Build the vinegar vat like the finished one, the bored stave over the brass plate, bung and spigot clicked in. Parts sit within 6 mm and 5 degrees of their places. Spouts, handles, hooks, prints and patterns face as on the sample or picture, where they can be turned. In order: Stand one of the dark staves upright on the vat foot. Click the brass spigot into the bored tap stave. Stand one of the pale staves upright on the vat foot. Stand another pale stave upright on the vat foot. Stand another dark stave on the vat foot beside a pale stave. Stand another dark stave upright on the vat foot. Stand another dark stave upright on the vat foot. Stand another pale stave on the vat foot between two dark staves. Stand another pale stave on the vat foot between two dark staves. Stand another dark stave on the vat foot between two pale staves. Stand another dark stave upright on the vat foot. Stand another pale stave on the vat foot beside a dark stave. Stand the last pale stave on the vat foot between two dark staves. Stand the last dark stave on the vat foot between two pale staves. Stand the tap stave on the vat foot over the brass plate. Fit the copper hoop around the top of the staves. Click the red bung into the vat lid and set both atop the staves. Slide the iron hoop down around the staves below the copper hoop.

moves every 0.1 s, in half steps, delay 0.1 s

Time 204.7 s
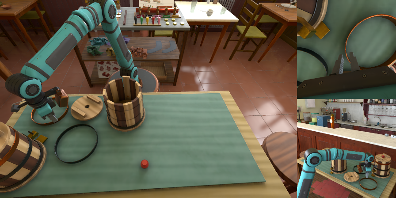C550 R385656345500600500434500575020

R501522501
R501514501
hold
hold
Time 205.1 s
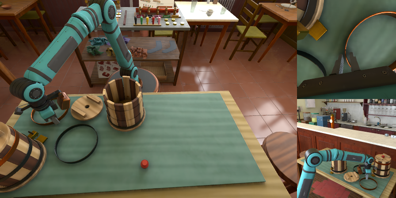C550 R385660345500600500434500575020

hold
R500498503500500500480
hold
hold
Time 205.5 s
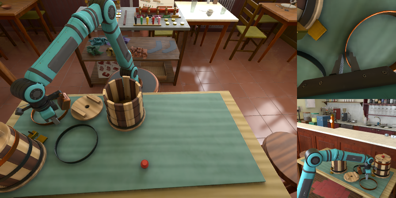C550 R385661345500600500434500575019

hold
R501494501
R501488501
R501478501
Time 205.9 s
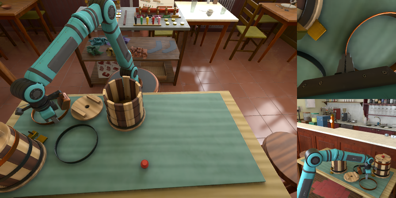C550 R385661345500600500434500575002

R501464501
R509446502500502500500
R520424504503506500500
R541406505504512498500
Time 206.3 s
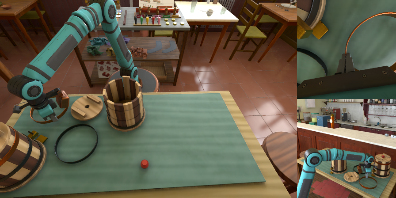C550 R385656345500600500434500575002

R561392506505518497500
R580386505505522497500
R596382505505526497500
R608380504504530495500
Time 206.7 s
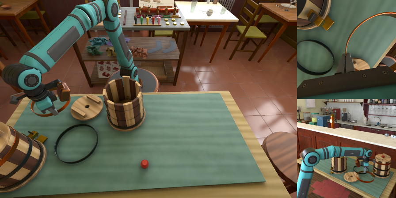C550 R392643345502600502440499580002

R614382502503532495500
R620386499502534494500
R622390497500536496500
R628396498499536497500
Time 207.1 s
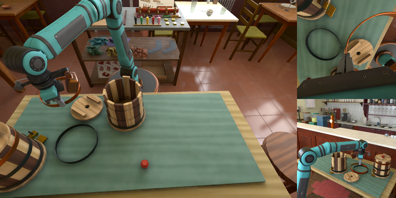C550 R411624345505600503455499589002

R631404498496538498500
R637412498496538498500
R643422498494538500500
R647434498491538502500
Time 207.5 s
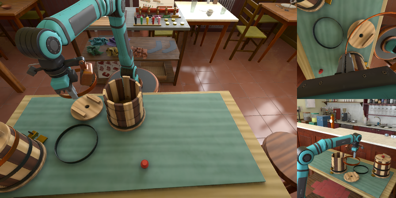C550 R430609345506600500474501597002

R651446496489536503500
R651456497489534504500
R650464495489534505500
R641476496489530505500
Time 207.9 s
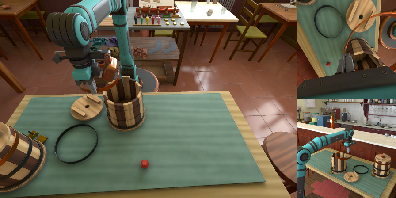C550 R453601344503600494492506600002

R626488495492526506500
R596500497494520504500
R560514499496512502500
R528520501
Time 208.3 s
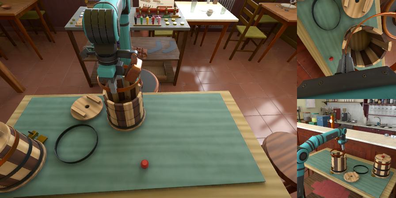C550 R470600343499600490505510599002

R508520501
R502514504
hold
hold
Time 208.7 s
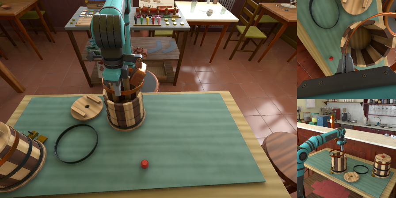C550 R473603343499599489507511599002

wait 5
R496494504
hold
hold
R498498502
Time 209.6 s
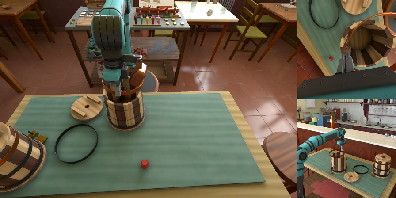C550 R473603343499599489507511599002

R498504502498500500500
R498508504496498500500
R496512504494498500500
R496510504494498500500
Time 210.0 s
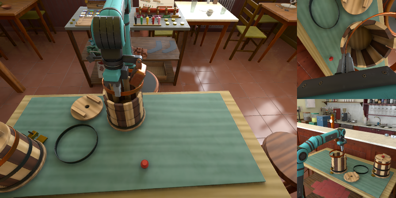C550 R473604343499599488507512599002

R496512504494498500500
R498510500496498500500
R498508496
R498502492
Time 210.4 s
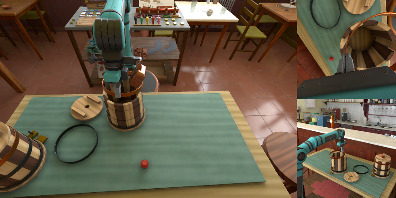C550 R473606343499599485506515599002

R497502488
R497500486
R497500486
R497498486
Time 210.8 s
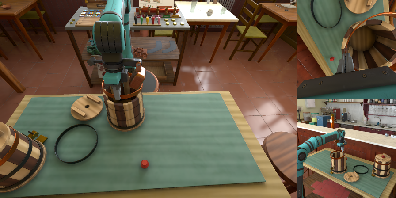C550 R473607341499599484506516599002

R497498488502500500500
R497498488
R499500488
R499502490504500500500
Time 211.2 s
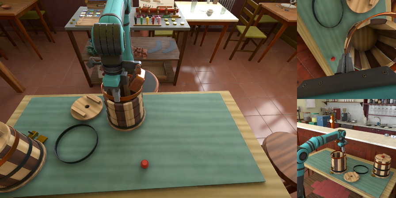C550 R472608339499599485506515599002

R500506492506500500500
R498508494508500500500
R498510496508500500500
R498510498508500500500
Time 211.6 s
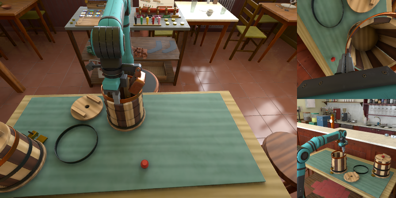C550 R472609337499599487506513599002

R498510498508500500500
R498510500510500499500
R498508500510500499500
R498506502508500500500
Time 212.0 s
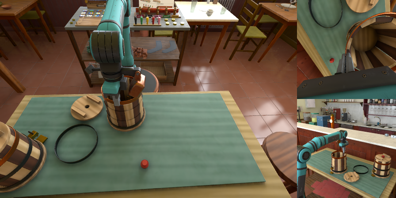C550 R472611336499600491506509599002

R498502502508500500500
hold
R498498502
hold
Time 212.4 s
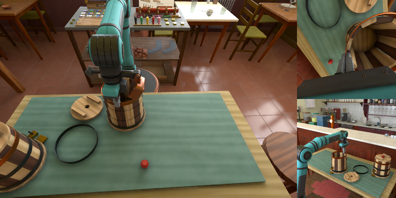C550 R472612336499600495506505600002

hold
R498498504500500500511
hold
hold
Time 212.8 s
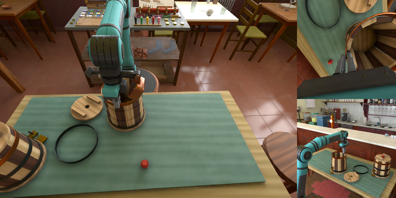C550 R472612336499600496506505600013

hold
R500494502
R500486502
R500480502
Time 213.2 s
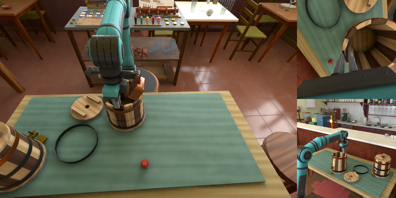C550 R472612336499600496506504600013

R498478502
R498482502
hold
hold
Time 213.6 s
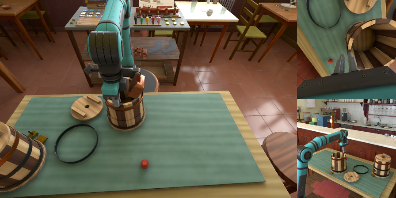C550 R472610336499600496506504600013

hold
hold
R498490504
R498480504
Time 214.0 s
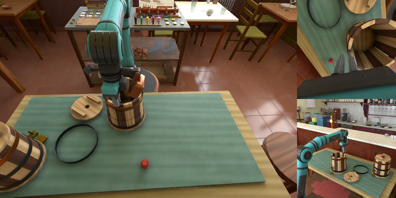C550 R472609336499600496506504600013

R498462504
R498450504500502498500
R494448506500510498500
R488454509500522498500
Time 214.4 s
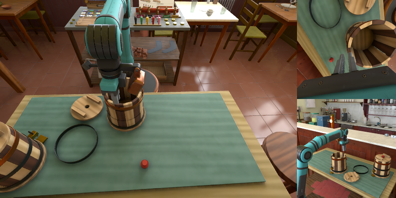C550 R472604336499600496506504600013

R481466515502536500500
R476476520502546500500
R473486524502552500500
R469496527500554500500
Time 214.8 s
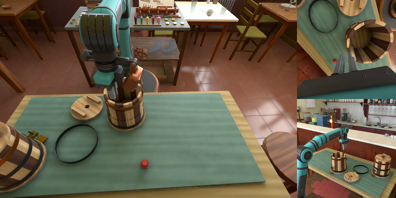C550 R470600338499600496523504597013

R469504529500556500500
R467510531499556498500
R467516530499556498500
R466520530501556497500
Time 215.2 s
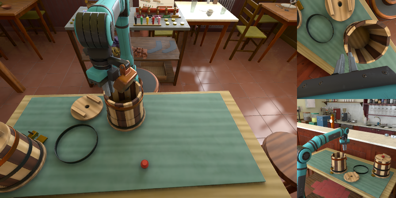C550 R465600342499600497550503586013

R468524528502556499500
R470526527502554499500
R476528524500550500500
R477528520500544500500
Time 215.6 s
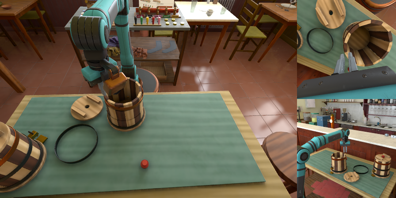C550 R461604345499600498573502568013

R485528514500530500500
R491528508
R497522505
R498516503
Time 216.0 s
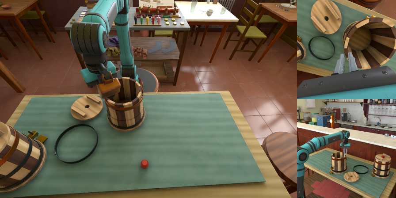C550 R458609347499600498583502556013

hold
hold
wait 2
R501500503
R499502502
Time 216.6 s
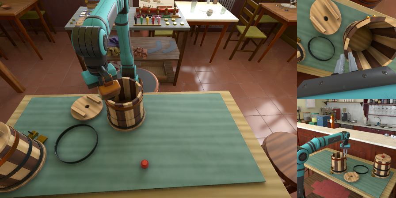C550 R458611347499600498583502556013

R498504503
R498506503
R498508503
R499510502
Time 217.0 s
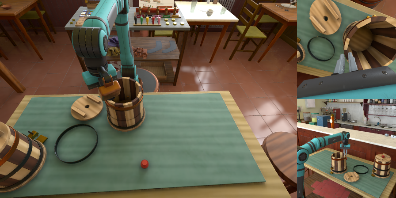C550 R458611347499600498583502556013

R499512502
R497512501
R496512502
R494512501501500498500
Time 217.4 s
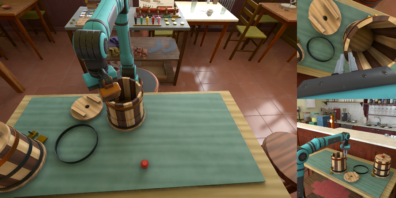C550 R458614347499600498583502556013

R496512499
R496512499
R497512501501500498500
R497514501
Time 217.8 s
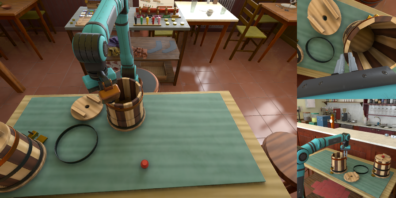C550 R458615347499600499583501556013

R497518501502500497500
R497520501
R500516500
hold
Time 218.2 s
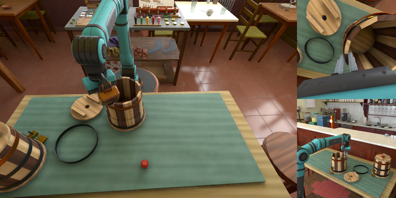C550 R457617347500600500583500556013

hold
R499510502500500500500
R499506502500500500504
R499500502
R499488504
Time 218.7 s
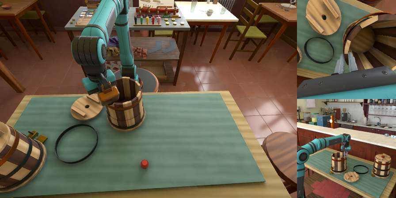C550 R457617347500600499583500556017

R499476504
R499462504
R499454504
R499458502
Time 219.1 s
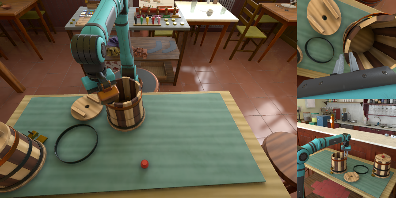C550 R457615347500600500583500556017

R499470502
R499482502
hold
hold
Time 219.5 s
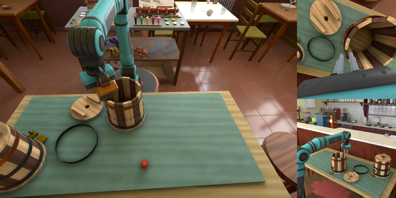C550 R457610347500600500583500556017

hold
hold
R501492503
R501484503
R501472503
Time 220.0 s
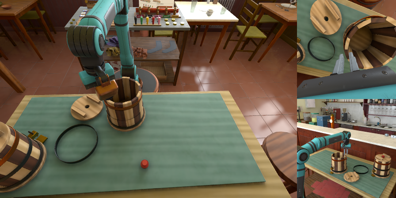C550 R457610347500600500583500556017

R498464503498498499500
R497462508494492501500
R497464515489484502500
R497468525483474503500
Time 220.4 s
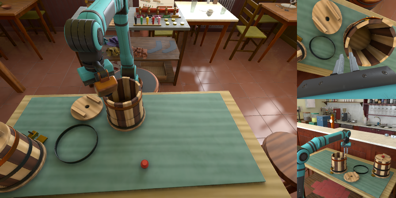C550 R457605347500600498582501557017

R496474534479466505483
R495482539475460506500
R495488546472456508500
R496494551471454508500
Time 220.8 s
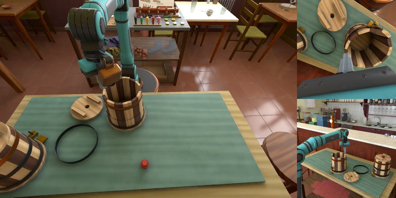C550 R456602351499599488571509570000

R496498556469454508500
R494502561470454508500
R494504562469454506500
R496508565470454506500
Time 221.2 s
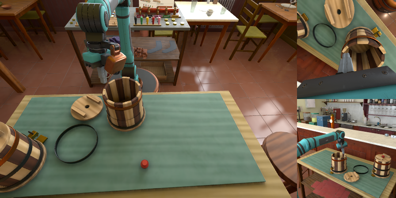C550 R456602359500596473552524582000

R498510567469454507500
R499514568470454507500
R502514567470454507500
R501516566471454507500
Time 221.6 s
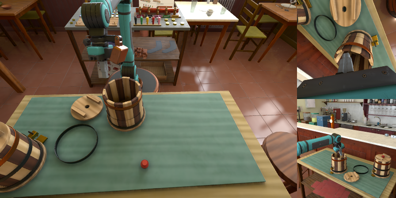C550 R456604369505591458530538587000

R503518562469454508500
R507520560469454510500
R508520555469454510500
R512520551469454510500
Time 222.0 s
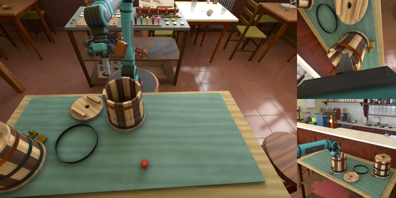C550 R456607378513584447507553585000

R514520545470456510500
R517520538470458510500
R520520530473460510500
R521522519476464510500
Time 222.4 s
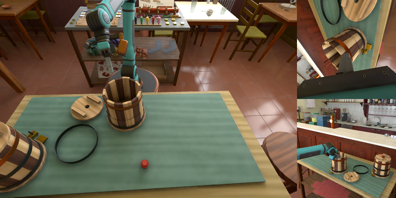C550 R458610384523575438486565575000

R521522507480470508500
R521526494486480506500
R519524482
R515520478
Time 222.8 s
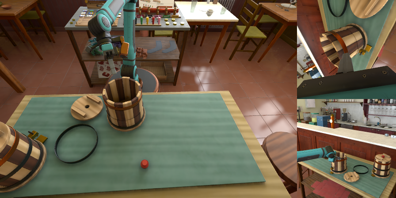C550 R461613386529570435473571565000

R512514481
hold
hold
R500500500
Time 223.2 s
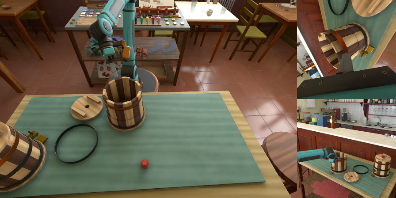C550 R463617382530570435471572563000

hold
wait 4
R502498501
hold
hold
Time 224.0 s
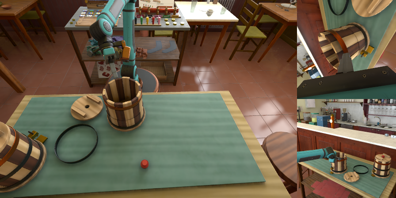C550 R463617382530570435472572563000

hold
R502498501
R503500497
R505502494
R506504492
R506504492
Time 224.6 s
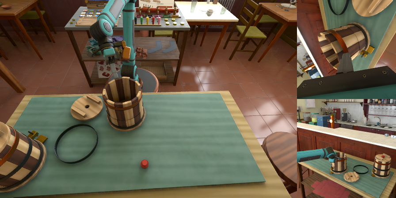C550 R463617381530570435472572564000

R505506494
R504508495
R504506495
R505504494
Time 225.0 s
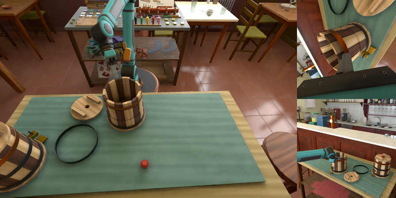C550 R464618380529570434472572563000

R506502492
R506502492
hold
R503502497
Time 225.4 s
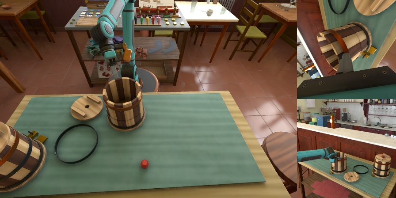C550 R465618379530569434472572563000

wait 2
R501498503
R500494504
R498488510
R495482515
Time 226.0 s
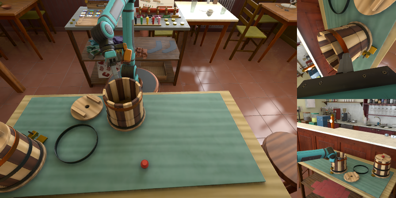C550 R465618379530569434472572563000

R494482517
R495484515
hold
hold
